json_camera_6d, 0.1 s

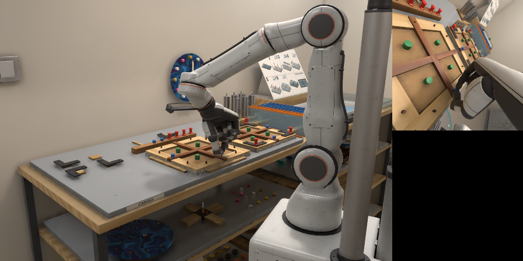R 96 81 1281, 26 96 12, 42 -22 88, 0, tips 25 50 154, 26 80 156, 9 64 89, -14 61 79, -31 60 72. Base. Camera 1312, -1 -96 -26
{"arm": {"position": [0.096, 0.081, 1.281], "rotation": [-0.867, 0.179, 0.465, 0.424, -0.225, 0.877], "gripper": 0.000, "thumb": [0.025, 0.050, 0.154], "index": [0.026, 0.080, 0.156], "middle": [0.009, 0.064, 0.089], "ring": [-0.014, 0.061, 0.079], "little": [-0.031, 0.060, 0.072]}, "base": [0.000, 0.000, 0.000]}

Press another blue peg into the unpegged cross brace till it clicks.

{"arm": {"position": [0.096, 0.083, 1.282], "rotation": [-0.867, 0.180, 0.465, 0.424, -0.225, 0.877], "gripper": 0.000, "thumb": [0.027, 0.063, 0.149], "index": [0.028, 0.068, 0.150], "middle": [0.009, 0.064, 0.089], "ring": [-0.015, 0.061, 0.081], "little": [-0.030, 0.059, 0.073]}, "base": [0.000, 0.000, 0.000]}
